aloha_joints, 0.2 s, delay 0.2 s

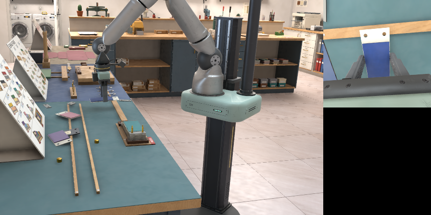R joints 30 32 -8 107 4 44 -3, 424 -296 53, -6 1 -100, 61 79 -3, 55. Torso joints 530. Camera 1545 837 471, -78 -57 -28, -60 80 4
[0.531, 0.559, -0.145, 1.871, 0.072, 0.771, -0.049, 0.50, 0.530]

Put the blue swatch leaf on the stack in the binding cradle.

[0.211, 0.536, -0.245, 1.892, 0.175, 0.774, 0.610, 0.46, 0.530]
